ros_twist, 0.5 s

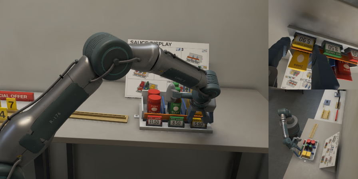R 115 -722 52, 50 -30 -81, 53 85 1, 67. Base. Camera -615 10 581, 78 -49 -38, -51 -86 5

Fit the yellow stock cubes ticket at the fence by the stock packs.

twist: {linear: {x: -0.041, y: 0.025, z: 0.156}, angular: {x: -0.01, y: 0.00, z: 0.00}}
gripper: {position: 0.090}
cmd_vel: {linear: {x: 0.000, y: 0.000}, angular: {z: 0.000}}
